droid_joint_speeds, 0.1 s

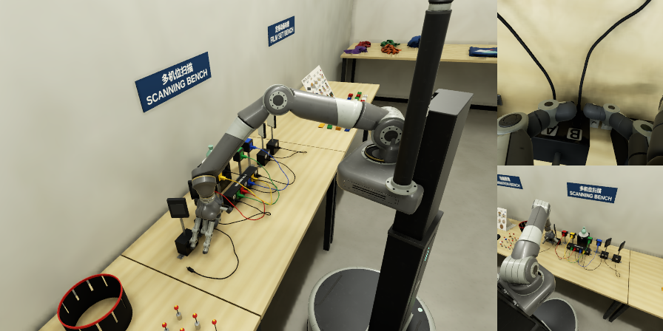R joints -32 68 19 73 -47 52 -57, 559 436 38, 8 -6 -99, -31 95 -9, 9, tips 0 -17 158, 30 121 160, 0 15 160, -30 117 163. Torso joints 875. Base. Camera -274 1027 956, 60 -60 -52, -74 -67 -8

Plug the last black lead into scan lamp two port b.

[0.00, -0.01, 0.00, 0.02, 0.00, -0.01, 0.01, 0.86, 0.000, -0.013, -0.002, 0.000, 0.000, 0.000, 0.000, -0.017, -0.005, 0.000, 0.000, 0.000, 0.000, 0.000, 0.000, 0.00]
